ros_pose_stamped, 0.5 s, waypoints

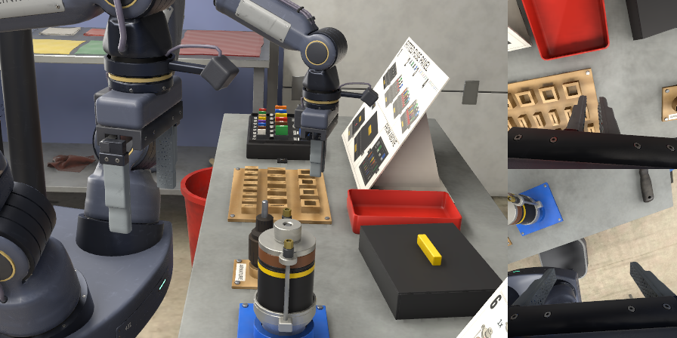R 325 -329 291, 0 0 -100, 0 -100 0, 110. L 405 274 115, 0 0 -100, -3 -100 0, 17. Base. Camera 617 -979 596, -24 90 -36, 96 27 2
right_pose: {position: {x: 0.3253, y: -0.3287, z: 0.2913}, orientation: {x: 1.000, y: 0.000, z: -0.001, w: 0.000}}
right_gripper: {position: 0.1100}
left_pose: {position: {x: 0.4048, y: 0.2739, z: 0.1150}, orientation: {x: 1.000, y: -0.015, z: -0.001, w: 0.000}}
left_gripper: {position: 0.0169}
base: {forward: 0.0000, left: 0.0000, turn_left: 0.000}

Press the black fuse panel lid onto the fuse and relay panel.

right_pose: {position: {x: 0.3255, y: -0.3287, z: 0.2912}, orientation: {x: 1.000, y: 0.000, z: -0.001, w: 0.000}}
left_pose: {position: {x: 0.5270, y: 0.1862, z: 0.1143}, orientation: {x: 0.948, y: -0.320, z: 0.000, w: 0.001}}
left_gripper: {position: 0.0461}
base: {forward: 0.0000, left: 0.0001, turn_left: 0.000}
